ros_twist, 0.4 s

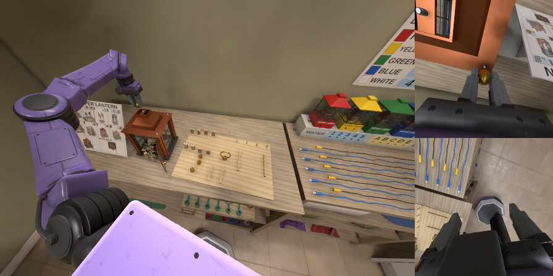R 462 -479 400, 0 0 -100, -71 -71 0, 94. L 500 628 250, 1 0 -100, -33 94 0, 23. Base. Head 26 50. Camera 119 34 693, 58 28 -77, 44 -90 0

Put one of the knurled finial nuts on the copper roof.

right_twist: {linear: {x: 0.000, y: 0.000, z: 0.000}, angular: {x: 0.00, y: 0.00, z: 0.00}}
right_gripper: {position: 0.094}
left_twist: {linear: {x: -0.009, y: -0.003, z: -0.020}, angular: {x: 0.00, y: 0.00, z: 0.00}}
left_gripper: {position: 0.000}
cmd_vel: {linear: {x: 0.000, y: 0.000}, angular: {z: 0.000}}
head: {pan: 0.00, tilt: 0.00}
